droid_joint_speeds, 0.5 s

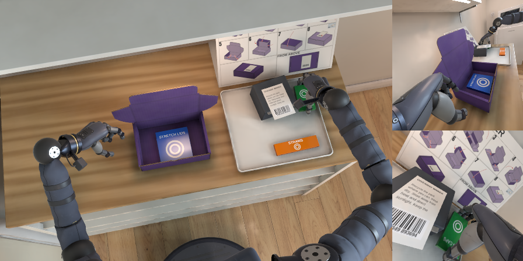R joints 38 62 -39 82 58 -54 17, 600 -470 839, 0 0 -100, 100 -8 0, 90, tips 15 -9 124, 21 96 125, 4 96 125, -13 96 121, -27 89 109. L joints 35 21 -2 89 70 -96 -20, 556 182 932, -19 -40 -90, -68 71 -17, 29, tips 15 -17 125, 15 -77 125, 6 -44 74, -10 -40 66, -21 -39 59. Torso joints 664. Base. Camera 152 39 2115, 31 -9 -95, -25 -97 1

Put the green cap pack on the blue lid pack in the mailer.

[0.23, 0.09, 0.02, 0.11, 0.11, -0.28, 0.00, 0.22, 0.000, 0.000, 0.000, 0.000, 0.000, 0.000, 0.000, 0.000, 0.000, 0.000, 0.000, 0.000, 0.000, 0.000, 0.000, 0.00, 0.00, 0.00, 0.00, 0.00, 0.00, 0.00, 0.70, 0.000, 0.000, 0.000, 0.000, 0.000, 0.000, 0.000, 0.000, 0.000, 0.000, 0.000, 0.000, 0.000, 0.000, 0.000, 0.002, 0.000, 0.000, 0.000]
